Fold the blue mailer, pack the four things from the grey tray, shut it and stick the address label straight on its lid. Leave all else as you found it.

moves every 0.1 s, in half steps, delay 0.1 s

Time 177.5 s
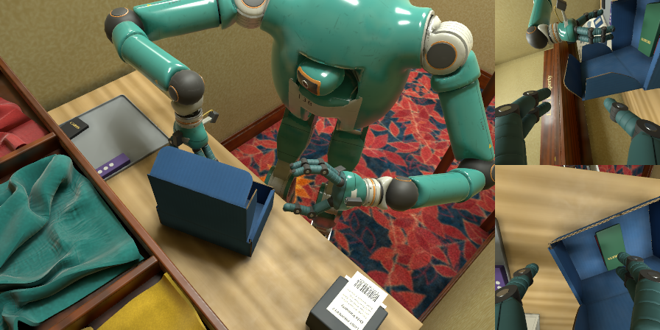C551 R468698417497600494573498432117t500432646i512567647m488566647e428645479 L529673381401489495491594469078t500548645i512453647m488452647e650701417

R411502563501548498500
R408504561500550500500
R405506558502550501500
R403506554503548500500
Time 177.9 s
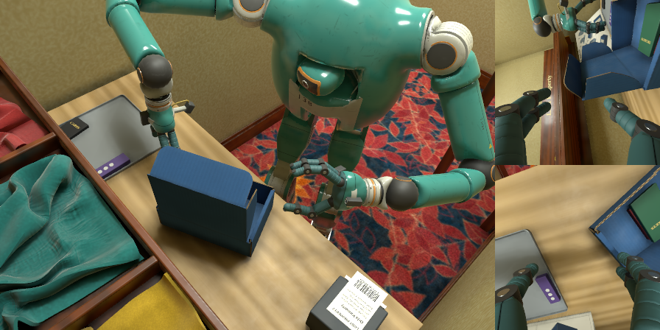C551 R448698431495600496543498410118t500432646i512567647m488566647e425633500 L529673381401489495491594469078t500548645i512453647m488452647e650701417

R403506551501546498500
R403508551500546500500
R404510550502546501500
R402510549502544501500
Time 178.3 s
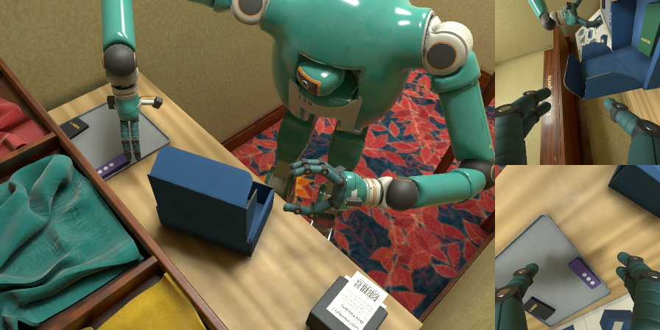C551 R427700443494600498509499400118t500432646i512567647m488566647e427622514 L529673381401489495491594469078t500548645i512453647m488452647e650701417

R402512549500542500500
R402512549500542500500
R402512546502540501500
R400514544502538501500
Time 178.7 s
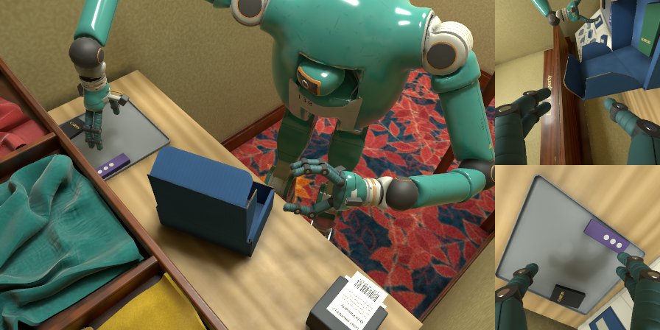C551 R405702454494600501476499403118t500432646i512567647m488566647e430616519 L529673381401489495491595469078t500548645i512453647m488452647e650701417

R400516544500538500500
R402516546500538500500
R403516544500536503500
R408516541502532501500
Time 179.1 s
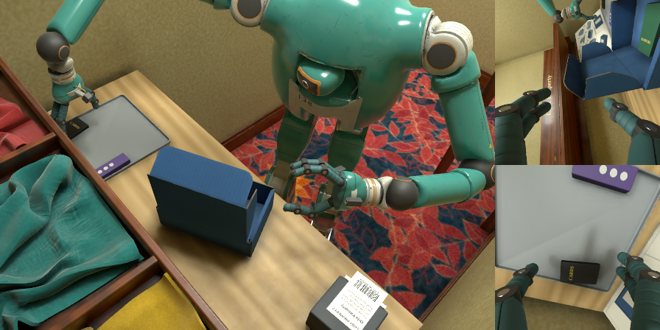C551 R384705464495600502450499414118t500432646i512567647m488566647e429619518 L529673381401489495491595469078t500548645i512453647m488452647e650701417

R442510526502520501500
hold
hold
hold
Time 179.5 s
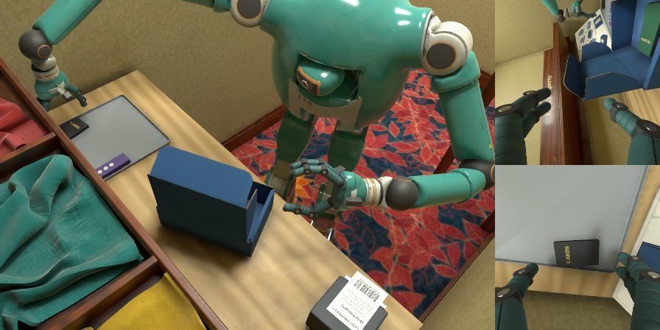C551 R374707468495600504439500420118t500432646i512567647m488566647e427625516 L529673381401489495491594469078t500548645i512453647m488452647e650701417

R497542500t500505500i500497500m500496500
R495580504t500506500i500496500m500495500
R498572503m500495500e492532484
R499542502i500496500
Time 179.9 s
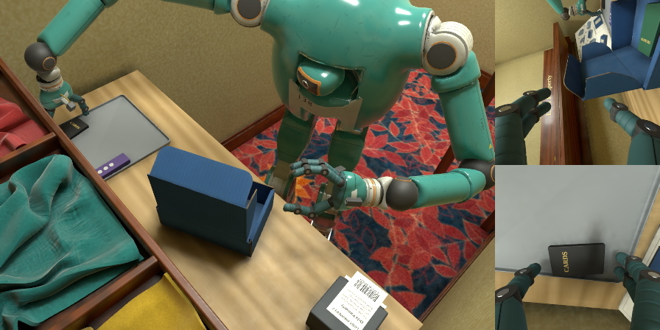C551 R373718469495600504439500420109t500437646i512563647m488562647e426630515 L529673381401489495491595469078t500548645i512453647m488452647e650701417

R501516498t500504501i500496501m500495501
R502506501t500499500i500498500m500499500
Rt500504501i500496501m500495501
Rt500510501i500491501m500492501
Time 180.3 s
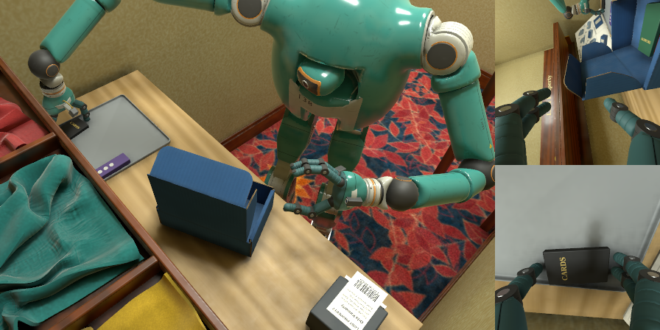C551 R373721469494600504440499420104t500439646i512561647m488559647e425632513 L529673381401489495491594469078t500548645i512453647m488452647e650701417

Rt500517501i500486501m500486501
R500504500t500527500i500479501m500479500
Rt500527498i500479500m500479499
R499506502t500528497i500480499m500477498
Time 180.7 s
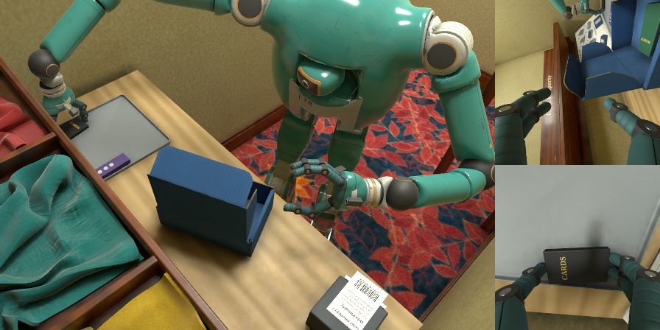C551 R373721469494600504439499420089t500446647i512553648m488552648e425632513 L529673381401489495491594469078t500548645i512453647m488452647e650701417

Rt500528497i500479499m500476498
Rt500529497i500478499m500475498
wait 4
R502504501
R502494501
R503480500
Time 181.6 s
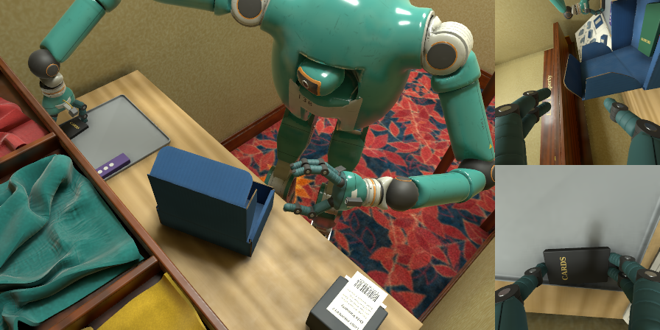C551 R373721469494600503440499420088t500447646i512552647m488552647e425632513 L529673381401489495491595469078t500548645i512453647m488452647e650701417

R516452492500496500500
R536436482500488500500
R562446472500476500500
R585466462500468500500
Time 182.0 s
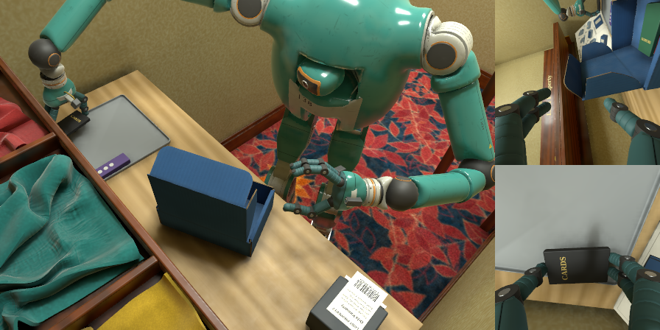C551 R379711466494600503445499417088t500447646i512552647m488552647e427625516 L529673381401489495491594468078t500548645i512453647m488452647e650701417

R595474455498464499500
R595474455498462499500
R594476456500460500500
R595476455501460498500
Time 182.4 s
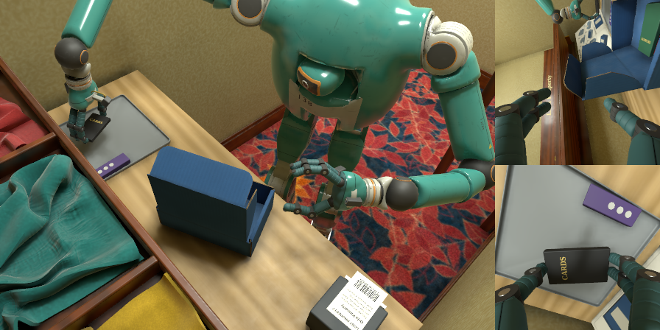C551 R399705456493600501470499405088t500447646i512552647m488552647e429617519 L529673381401489495491594469078t500548645i512453647m488452647e650701417

R595478455500458497500
R595480455498456499500
R595480455500456500500
R597482453500456500500
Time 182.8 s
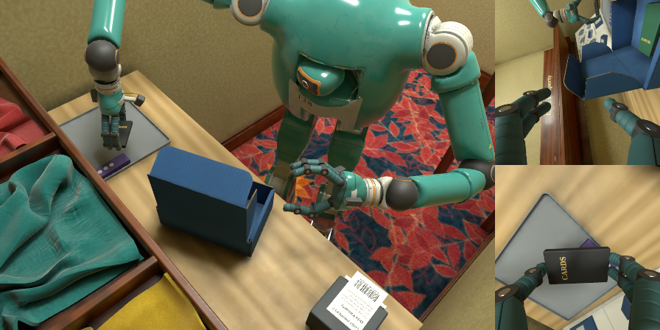C551 R420700446493600499502499400088t500447646i512552647m488552647e429617518 L529673381401489495491595469078t500548645i512453647m488452647e650701417

R597484453498454499500
R595486455500454497500
R598488451501454498500e486546439
R596492450500454500500e490550427
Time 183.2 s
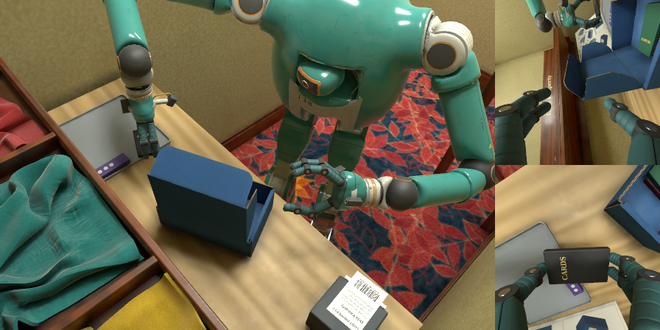C551 R441697436495600497536499407088t500447646i512552647m488552647e426625511 L529673381401489495491594469078t500548645i512453647m488452647e650701417

R593494448500454500500
R594498446500452500500
R592500442498452499500
R590502438498454499500
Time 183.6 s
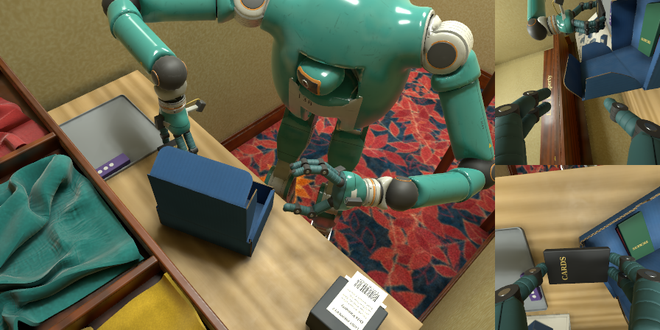C551 R462696424496600495567499426088t500447646i512552647m488552647e425637493 L529673381401489495491595469078t500548645i512453647m488452647e650701418

R584506433500456500500
R579508427500456500500
R572510419498458499500
R558510421497464500500
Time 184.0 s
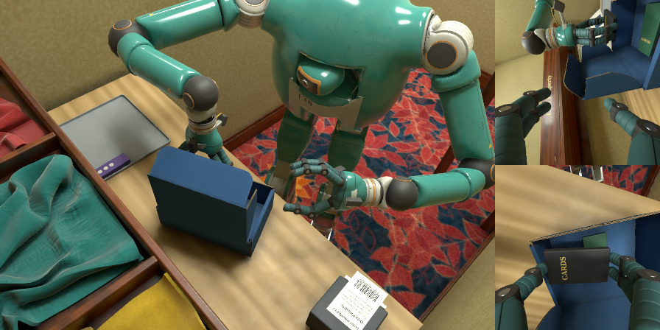C551 R480698409498600494588499452088t500447646i512552647m488552647e431647470 L529673381401489494491595469078t500548645i512453647m488452647e650701418

R533508450499478502500
R511502483
R500500500498500499500
hold
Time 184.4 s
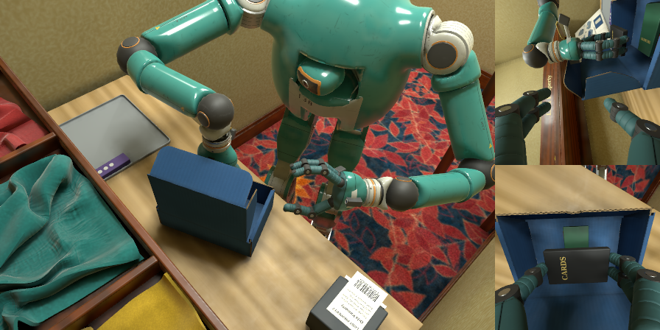C551 R486699400498600494593499465088t500447646i512552647m488552647e438650458 L529673381401489495491594469078t500548645i512453647m488452647e650701418

R500504500
R501518498
R500538500
R500546500
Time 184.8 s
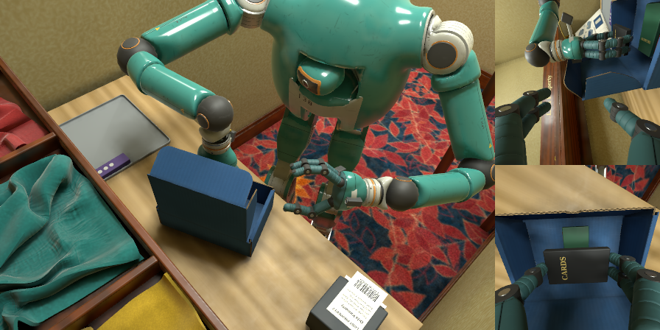C551 R486702400499600493593499464088t500447646i512552647m488552647e438651459 L529673381401489495491595469078t500548645i512453647m488452647e650701418

R500548500500498500500
R501548498
R500544500
R500526500
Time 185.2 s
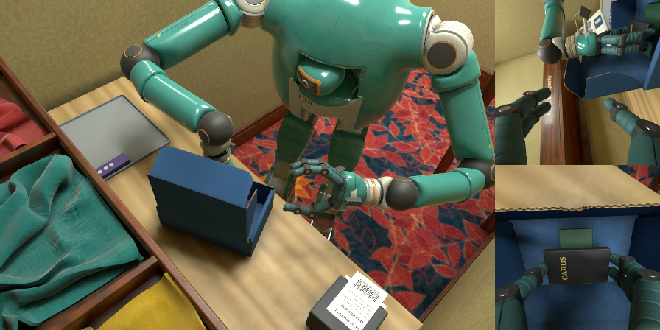C551 R486712399499600493594499465088t500447646i512552647m488552647e439657460 L529673381401489495491595469078t500548645i512453647m488452647e650701418

R500508500
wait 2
R500502500
R500506500
R500510500
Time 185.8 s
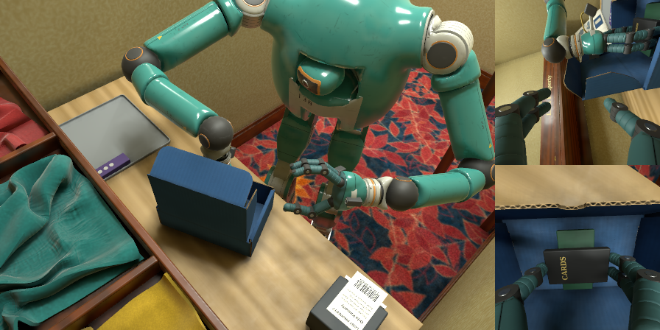C551 R486715399499600493594499465088t500447646i512552647m488552647e439658460 L529673381401489495491594469078t500548645i512453647m488452647e650701418

R500510500
R500510500
R500512500
R500498500
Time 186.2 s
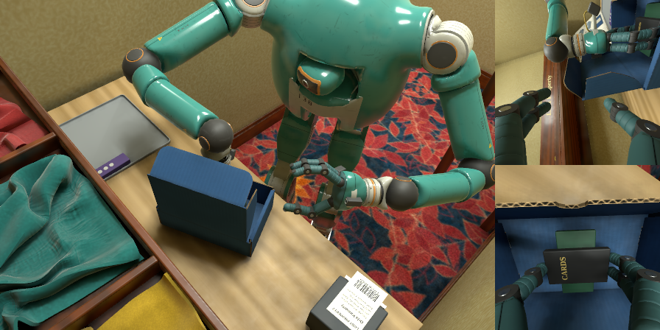C551 R486717399499600493594499465088t500447646i512552647m488552647e439659460 L529673381401489495491594469078t500548645i512453647m488452647e650701418

hold
hold
hold
hold
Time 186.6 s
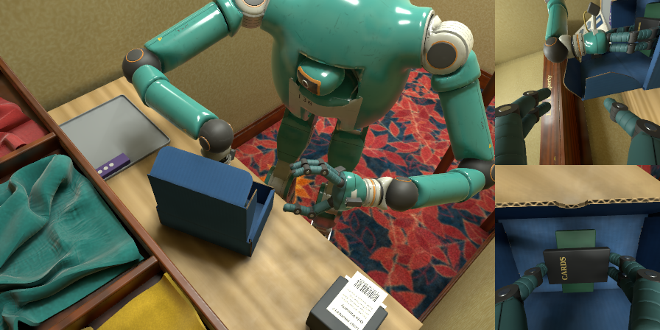C551 R486716399499600493594499465088t500447646i512552647m488552647e439659460 L529673381401489495491595469078t500548645i512453647m488452647e650701418

R500500500
Rt500516500i500488500m500486500
Rt500501500i500499500m500499500
Rt500499500i500501500m500501500
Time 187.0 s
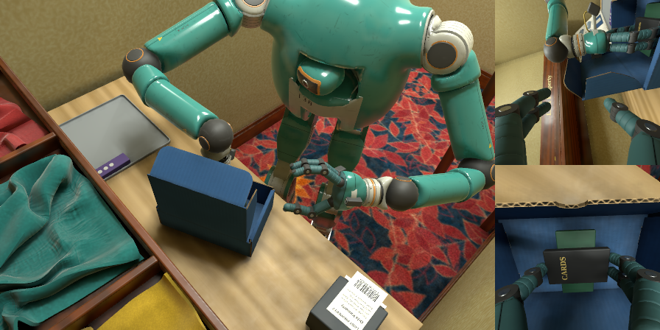C551 R486716399499600493594499465089t500446646i512553647m488552647e439659460 L529673381401489495491594469078t500548645i512453647m488452647e650701418

Rt500498500i500503500m500503500
Rt500497500i500504500m500504500
Rt500493500i500507500m500507500
Rm500505500
Rt500496499i500503499
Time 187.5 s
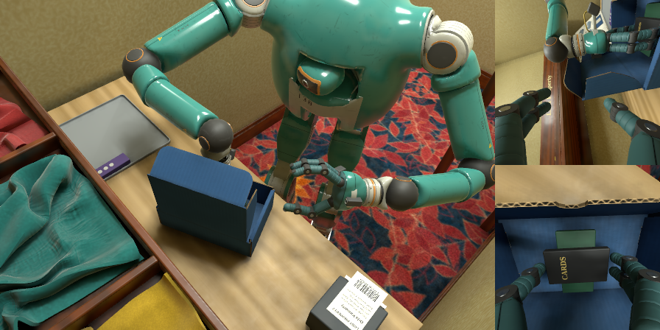C551 R486716399499600493594499465098t500442646i512557647m488557647e439659460 L529673381401489495491594469078t500548645i512453647m488452647e650701418

Rt500499499
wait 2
Rm500501499
hold
R500496500
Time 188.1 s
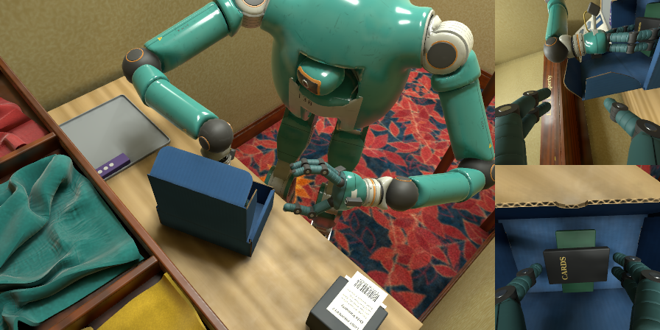C551 R486716399499600493594499465104t500438645i512560646m488560647e439659460 L529673381401489495491595469078t500548645i512453647m488452647e650701418

hold
hold
hold
R500472500t500493500i500507500m500507500
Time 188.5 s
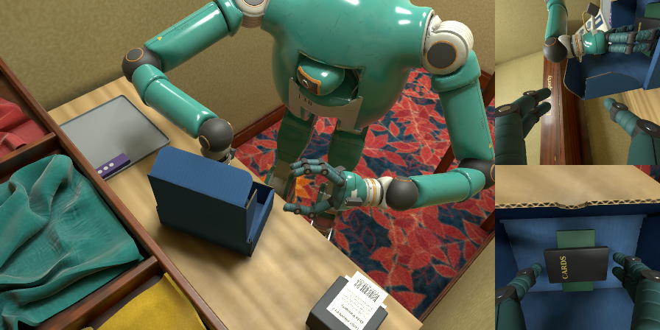C551 R486716399499600493594499465105t500438645i512560646m488560646e439659460 L529673381401489495491595469078t500548645i512453647m488452647e650701418

R500442500t500487500i500510501m500509501
R496424505502504501500i500510501m500509501
R489424514502512501500t500493500i500508500m500508500
R473448535500528500500
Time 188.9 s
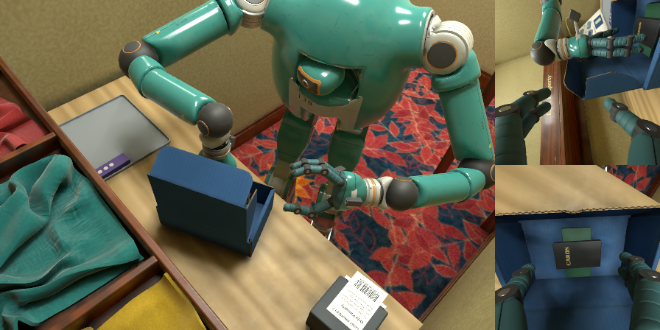C551 R485703400498600494593499463126t500426645i512571647m488570647e438654459 L529673381401489495491594469078t500548645i512453647m488452647e650701418

R459476557500542500500
R449492567500550500500
R447492565501552498500
R445490561503550500500
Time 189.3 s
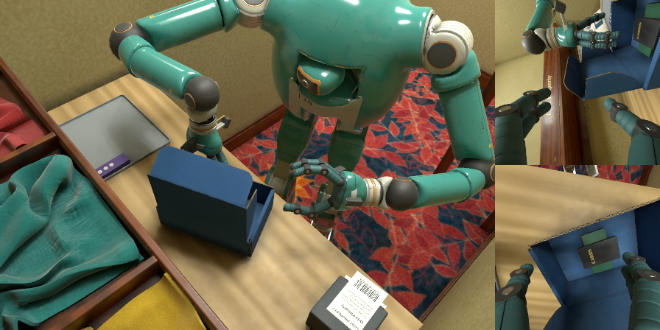C551 R476697412496600493576499435126t500425645i512574647m488574647e432649470 L529673381401489495491594469078t500548645i512453647m488452647e650701418

R443490557503550500500
R441492553501550498500
R437494550500552500500
R430498542502552501500e490454568
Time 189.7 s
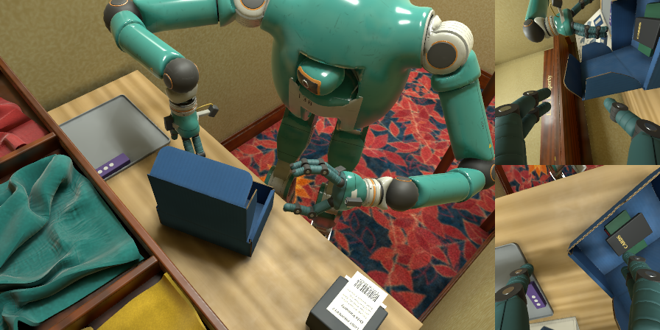C551 R464695425495600496546499411126t500425645i512574647m488574647e426643487 L529673381401489495491594469078t500548645i512453647m488452647e650701418

R426502534503550500500
R421508525501550498500
R420512519500550500500
R415518513500552500500
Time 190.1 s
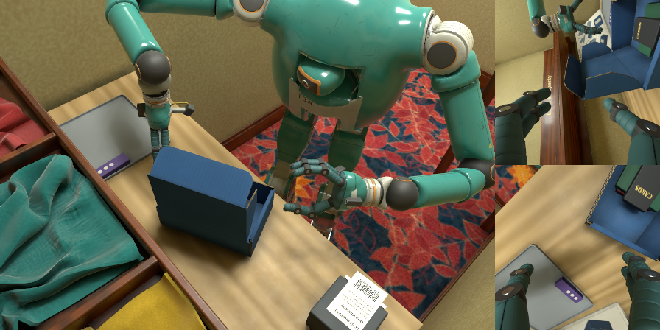C551 R447696432494600499509499400126t500425645i512574647m488574647e425634501 L529673381401489495491595469078t500548645i512453647m488452647e650701417

R415522505500550500500
R418526502502550501500
R419528501502552501500
R424528500500550500500
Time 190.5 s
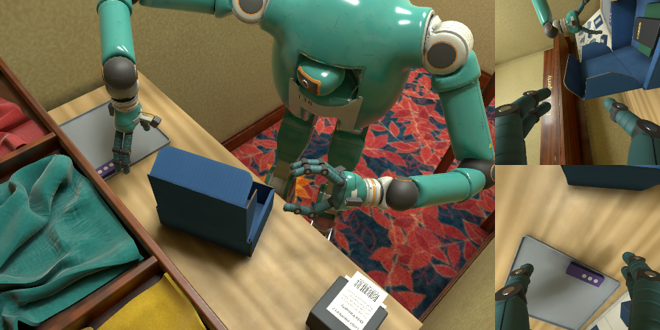C551 R429701434494600502470500405126t500425645i512574647m488574647e425632506 L529673381401489495491595469078t500548645i512453647m488452647e650701417

R429526501499550502500
R438524502500550503500
R445522503502548501500
R468512503500530500500
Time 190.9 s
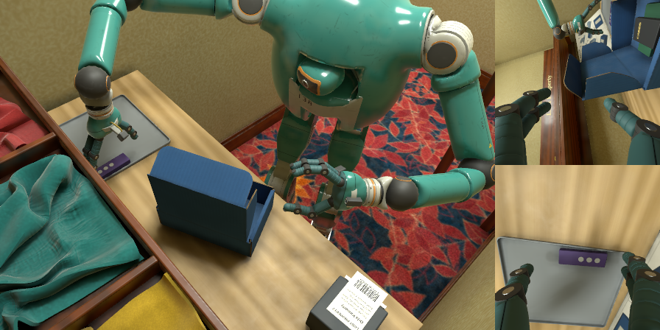C551 R414707434494600504436500423126t500425645i512574647m488574647e425635505 L529673381401489495491595469078t500548645i512453647m488452647e650701417

R490504503
hold
hold
R496542499500502500500t500505500i500496500m500496500
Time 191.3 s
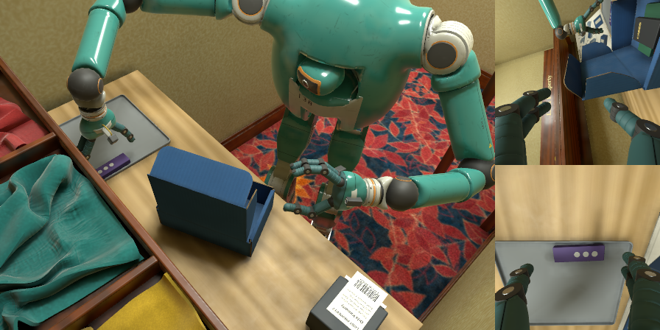C551 R411708435495600504430499429126t500425645i512574647m488574647e424636504 L529673381401489495491594469078t500548645i512453647m488452647e650701417

R492580501500504500500i500495500m500495500
R495574504t500505500m500495500
R499544502499502502500t500504500i500496500m500496500
R500520500t500507502i500495501m500495501
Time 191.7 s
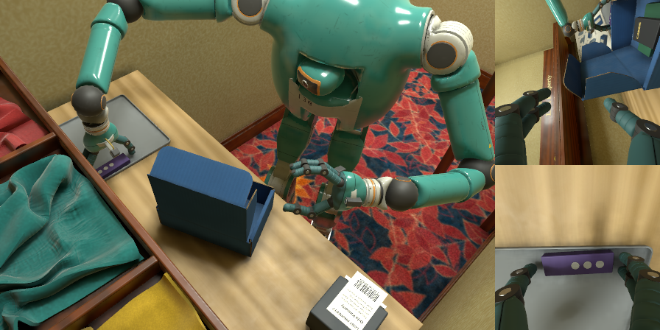C551 R410721435495600504428499430121t500430646i512569647m488569647e424642503 L529673381401489495491595469078t500548645i512453647m488452647e650701417

R500506500t500501500i500498500m500498500
Rt500506502i500495501m500495501
Rt500514503i500489502m500490502
Rt500523503i500483503m500484502
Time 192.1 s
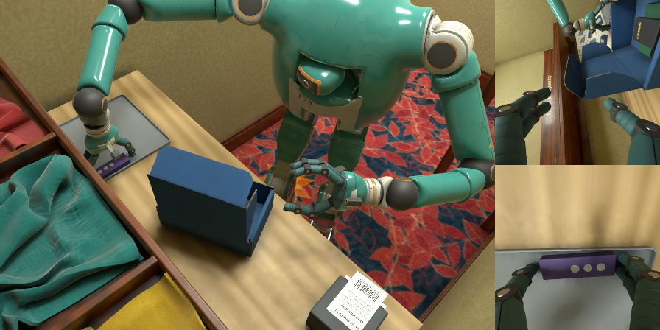C551 R410722435495600504428499430117t500431646i512567647m488564647e424643503 L529673381401489495491594469078t500548645i512453647m488452647e650701418

R500504500t500532503i500476503m500479502
Rt500530501i500478502m500481501
R499508502t500528499i500481500m500479500
Rt500529499i500480500m500478500
